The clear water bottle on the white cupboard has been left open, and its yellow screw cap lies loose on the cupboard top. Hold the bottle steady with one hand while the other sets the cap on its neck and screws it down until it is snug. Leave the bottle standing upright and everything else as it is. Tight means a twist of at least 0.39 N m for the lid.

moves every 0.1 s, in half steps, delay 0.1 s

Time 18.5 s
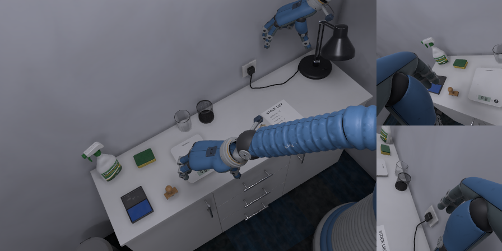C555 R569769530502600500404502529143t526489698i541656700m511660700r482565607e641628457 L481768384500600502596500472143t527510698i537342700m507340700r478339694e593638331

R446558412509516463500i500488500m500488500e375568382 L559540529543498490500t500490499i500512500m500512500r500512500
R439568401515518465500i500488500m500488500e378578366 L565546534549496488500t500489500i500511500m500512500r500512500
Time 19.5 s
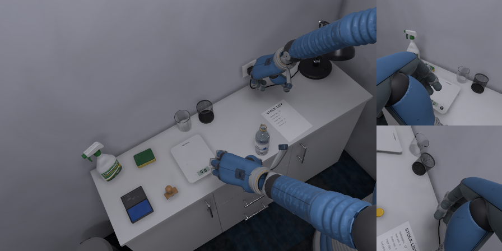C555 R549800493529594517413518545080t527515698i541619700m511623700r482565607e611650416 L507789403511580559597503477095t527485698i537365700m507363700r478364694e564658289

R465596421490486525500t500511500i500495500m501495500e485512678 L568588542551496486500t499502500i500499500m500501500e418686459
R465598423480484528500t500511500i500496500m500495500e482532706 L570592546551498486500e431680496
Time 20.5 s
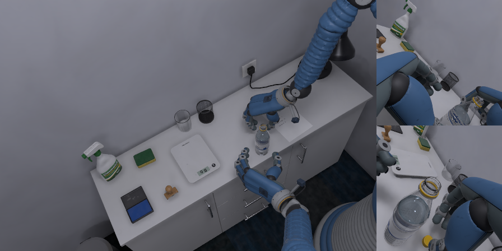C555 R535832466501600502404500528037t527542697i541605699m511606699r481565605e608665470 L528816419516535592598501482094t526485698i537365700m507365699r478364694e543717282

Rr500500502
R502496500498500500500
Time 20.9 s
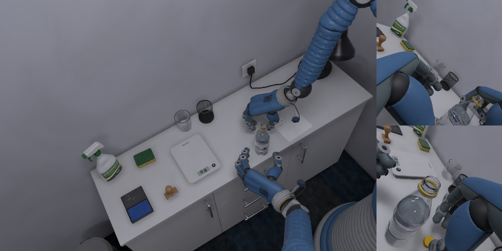C555 R534832466500600501404500528041t526541698i541608699m511608699r481565606e609666473 L529817419516534593598500482094t526485698i537365700m507365699r478364694e543718282

hold
hold
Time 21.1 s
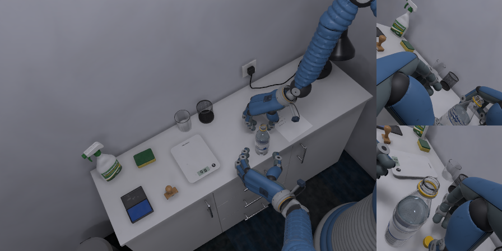C555 R534832466500600500404500528042t526541698i541608699m511608699r481565607e609666473 L529817419517534593598500482094t526485698i537365700m507365699r478364694e543718282

R504496500 L504496498
R506496497 L506494497
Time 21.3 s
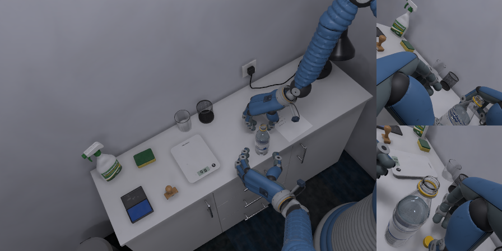C555 R534833466500600500404500528042t526541698i541608699m511608699r481565607e609666473 L529817419517534592598500482094t526485698i537365700m507365699r478364694e543718282

hold
R504496498
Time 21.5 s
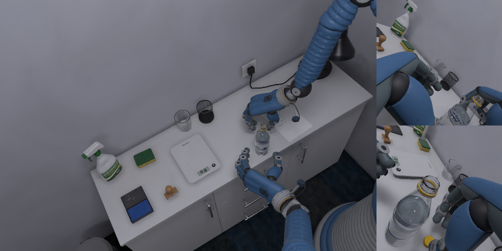C555 R535832466500600500404500528042t526541698i541608699m511608699r481565607e610666473 L529817419517534592598500482094t526485698i537365700m507365699r478364694e543718282

hold
hold
R502510500 L505504514
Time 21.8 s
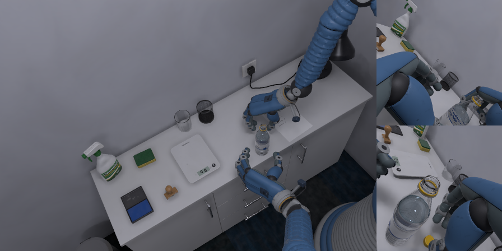C555 R535832466500600500404500528042t526541698i541608699m511608699r481565607e610666473 L529816419516534592598500482094t526485698i537365700m507365699r478364694e543717282

R502522502 L509510529
R504538502 L513520551
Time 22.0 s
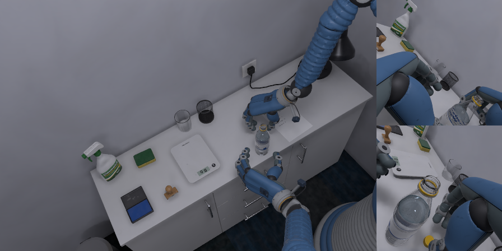C555 R535833466500600500404500528042t526541698i541608699m511608699r481565607e610666473 L529817420517534593598500482094t526485698i537365700m507365699r478364694e543718282

R502546502 L514526565
R504546502 L516528573
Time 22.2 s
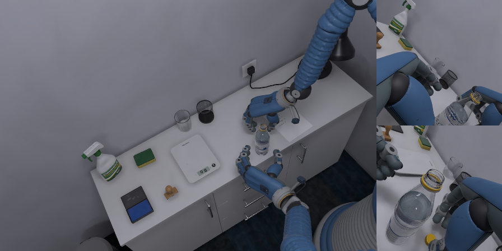C555 R535837466500600500404500528042t526541698i541608699m511608699r481565607e608669474 L530819424517534593598500482094t526485698i537365700m507365699r478364694e543719286

R504544502 L518528573
R504536502 L516524565
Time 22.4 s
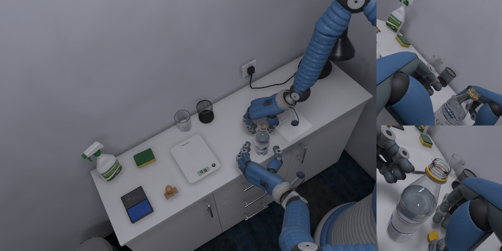C555 R535841466500600500404500528042t526541698i541608699m511608699r481565607e606672475 L531822430517534593598500482094t526485698i537365700m507365699r478364694e543722291

R504530500 L515522555
R504522500 L512516543
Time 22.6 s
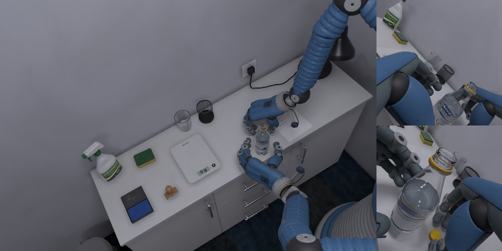C555 R535844467500600500404500528042t526541698i541608699m511608699r481565607e605675476 L532824436517534593598500482094t526485698i537365700m507365699r478364694e543725297

R502516500 L509512533
L508506519
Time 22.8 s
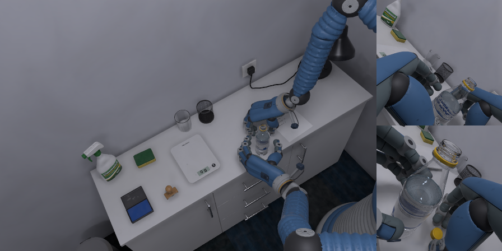C555 R535846467500600500404500528042t526541698i541608699m511608699r481565607e604678477 L533826440517534593598500482094t526485698i537365700m507365699r478364694e543727301

hold
hold
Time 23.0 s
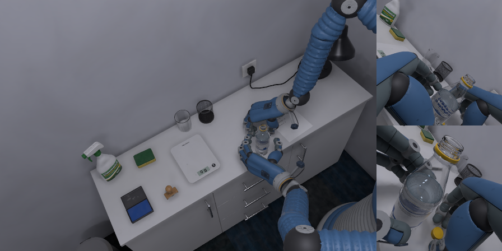C555 R535847467500600500404500528042t526541698i541608699m511608699r481565607e604679477 L533826442517534593598500482094t526485698i537365700m507365699r478364694e543729303

hold
R502496498t500505500i500497500m500496500
R502492498t500506500i500496500
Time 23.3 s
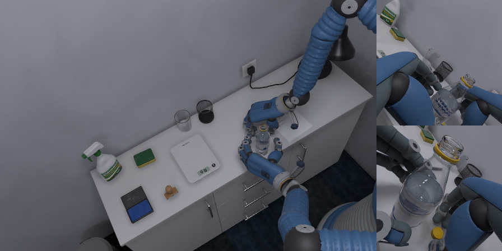C555 R535847467500600500404500528042t526541698i541608699m511608699r481565607e604679477 L533827442517534593598500482094t526485698i537365700m507365699r478364694e543729304

Rt500506500i500496500m500495500
R500496498t500505500i500496500m500495500
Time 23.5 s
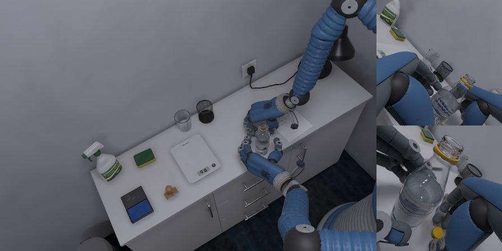C555 R535847467500600500404500528036t526544698i541606700m511606699r481565607e604679477 L533827442517534592598500482094t526485698i537365700m507365699r478364694e543729304

Rt500504500i500496500
Rt500504500i500496500m500495500 L502496498
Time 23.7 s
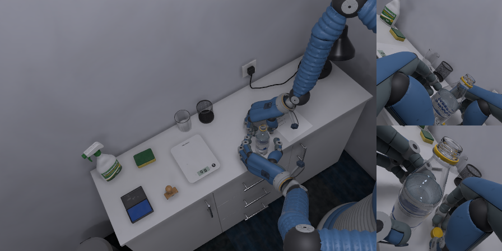C555 R535847467500600500404500528031t526547698i541604700m511603699r481565607e604678477 L533827442517534592598500482094t526485698i537365700m507365699r478364694e543728304

R502498498t500504500i500496500m500495500
Rt500499500i500496500m500501500
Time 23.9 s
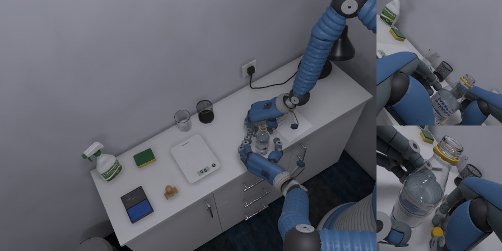C555 R535847467500600500404500528026t526549698i541601700m511601699r481565607e604679477 L533827442517534592598500482094t526485698i537365700m507365699r478364694e543728304

Rt500499500i500496500m500501500
Ri500495500
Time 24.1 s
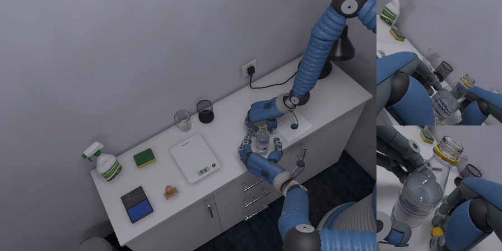C555 R535847467500600500404500528024t526549698i541599700m511600700r481565607e604679477 L533827442517534592598500482094t526485698i537365700m507365699r478364694e543728304

R502498498t500502500i501500500
Rt500506499i500500499m500498500r500500498
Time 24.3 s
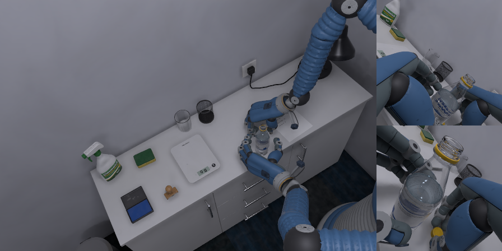C555 R535847467500600500404500528024t526548698i542597700m511601700r481565607e604679477 L533827442517534592598500482094t526485698i537365700m507365699r478364694e543728304

Rt501508498i500500499m500497499r500500495
Rt501506498i499498499
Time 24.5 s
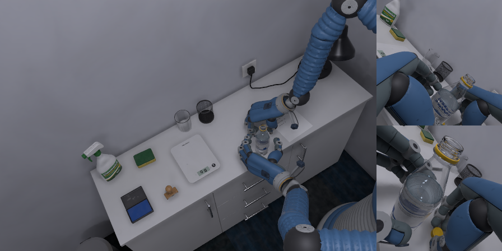C555 R535847467500600500404500528024t526549698i542597700m511601700r481565606e604679477 L533827442517534592598500482094t526485698i537365700m507365699r478364694e543728304

Rt500504499r500500495
Rr500500495
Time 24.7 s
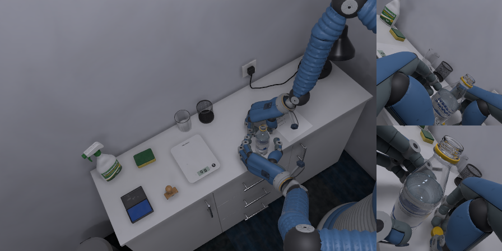C555 R535847467500600500404500528022t527551698i542598699m511600700r482565602e604679477 L533827442517534592598500482094t526485698i537365700m507365699r478364694e543728304

hold
Rr500501497
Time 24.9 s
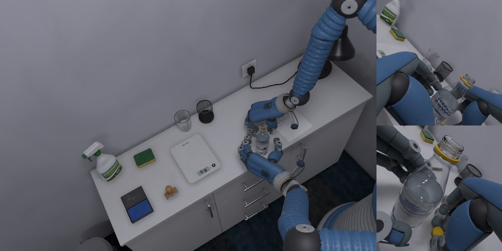C555 R535847467500600500404500528022t526551698i542598699m511600699r482565600e604679477 L533827442517534592598500482094t526485698i537365700m507365699r478364694e543728304

R502486498 Lt500495500i500505500m500505500r500505500
R502468498
